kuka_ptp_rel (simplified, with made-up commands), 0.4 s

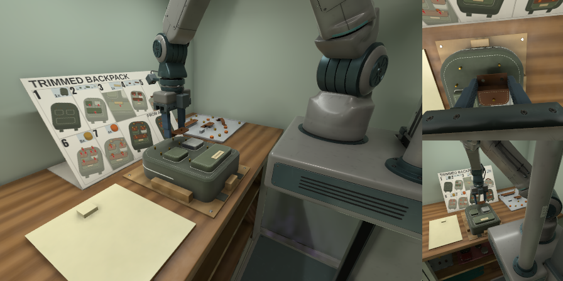R joints -62 40 -49 118 46 43 -18, 464 175 116, 0 0 -100, 3 -100 0, 53. Torso joints 554. Base. Camera 94 587 324, 46 -79 -40, -86 -52 3

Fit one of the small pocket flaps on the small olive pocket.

PTP_REL {A1 -6.14, A2 1.81, A3 1.41, A4 -1.09, A5 1.25, A6 -0.66, A7 7.38}
GRIP(42.2)
SET_torso({t1 1.7})
